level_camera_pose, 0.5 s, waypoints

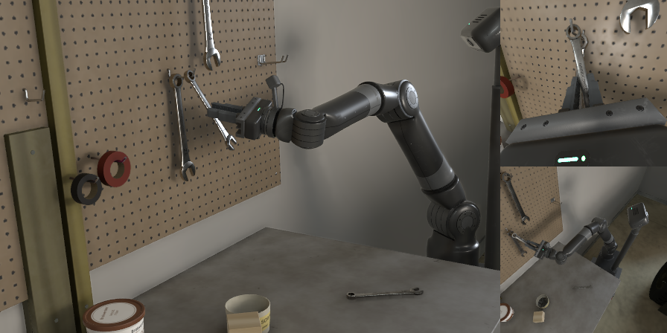R -91 201 1381, -93 -19 33, 37 -31 88, 17. Camera 619, -1 24 97, 100 5 0
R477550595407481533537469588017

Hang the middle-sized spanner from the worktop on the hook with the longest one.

R466554595423455546555493583000
